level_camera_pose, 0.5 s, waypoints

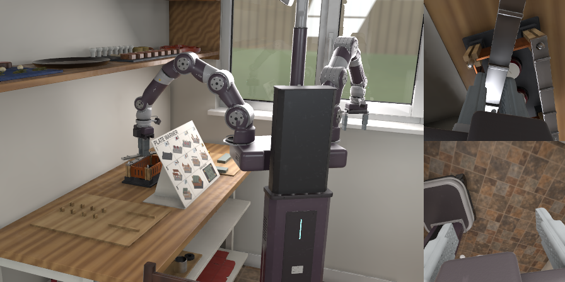R 710 481 2114, 0 100 0, 98 0 17, 94. L -293 567 1899, -1 100 -1, -66 0 75, 21. Base. Camera 717, 1 26 97, 100 -2 0
R677620779500600500598500517094 L427642725499600499434500575021 B500500500

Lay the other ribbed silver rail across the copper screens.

R678620779500600500598500517094 L441646741500600499408500538012
